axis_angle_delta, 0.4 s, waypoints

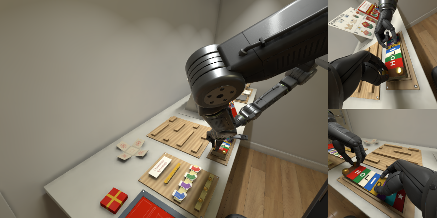R 320 -119 835, -9 64 -77, 99 16 2, 14, tips 14 21 105, 13 58 105, 5 36 62, -8 34 55, -17 33 50. L 338 -7 848, 1 -3 -100, -44 90 -3, 8, tips 14 -28 104, 20 -48 105, 5 -48 104, -8 -33 50, -17 -34 45. Base. Camera 236 597 1296, 49 -76 -42, -84 -55 2

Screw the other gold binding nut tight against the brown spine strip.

right position: -0.1 0.0 -0.5; rotation: -0.71 -0.71 -0.04 0.4; gripper: 1.9; thumb: -1.2 -0.5 -0.1; index: -0.1 0.1 0.0; middle: -0.1 0.0 0.0; ring: 0.0 0.0 0.0; little: 0.0 0.0 0.0
left position: 0.1 -0.1 0.0; rotation: -0.01 0.00 -1.00 56.9; gripper: 0.0; thumb: 0.0 -1.2 -0.4; index: -0.1 0.7 -0.3; middle: 0.0 0.5 -0.2; ring: 0.0 -0.1 -0.2; little: 0.0 -0.1 -0.2
